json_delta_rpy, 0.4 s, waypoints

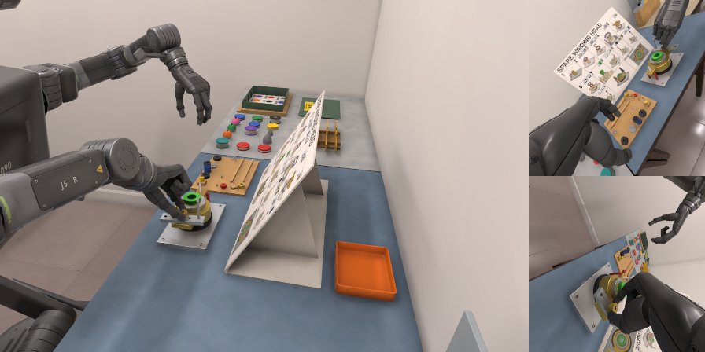R 463 -76 82, 50 3 -87, -5 100 1, 5, tips 14 32 124, 16 60 125, 6 44 67, -10 40 58, -21 39 53. L 434 275 161, 0 0 -100, -81 58 0, 61, tips 15 -9 124, 24 -85 126, 6 -85 125, -10 -40 66, -21 -40 59. Base. Camera 619 -703 533, 2 87 -50, 100 -1 3

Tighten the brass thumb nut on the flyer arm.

{"right": {"position": {"x": -0.1, "y": 0.4, "z": 0.0}, "rotation": {"roll": 0.2, "pitch": 0.0, "yaw": -25.7}, "grip": 0.00, "thumb": {"thumb_x": 2.1, "thumb_y": 15.9, "thumb_z": -5.2}, "index": {"index_x": 2.0, "index_y": -13.4, "index_z": -4.6}, "middle": {"middle_x": 0.0, "middle_y": 0.0, "middle_z": -4.1}, "ring": {"ring_x": -0.1, "ring_y": 0.5, "ring_z": -1.0}, "little": {"little_x": 0.2, "little_y": 0.5, "little_z": -1.1}}, "left": {"position": {"x": -0.1, "y": -0.3, "z": 0.8}, "rotation": {"roll": -0.3, "pitch": 0.1, "yaw": -0.8}, "thumb": {"thumb_x": -0.1, "thumb_y": -0.3, "thumb_z": 0.0}, "index": {"index_x": 0.0, "index_y": -0.3, "index_z": -0.1}, "middle": {"middle_x": 0.0, "middle_y": -0.1, "middle_z": 0.0}, "ring": {"ring_x": 0.0, "ring_y": -0.2, "ring_z": -0.6}, "little": {"little_x": -0.7, "little_y": 0.0, "little_z": -0.6}}, "base": {"forward": -0.8, "left": -0.2, "turn_left": 0.0}}
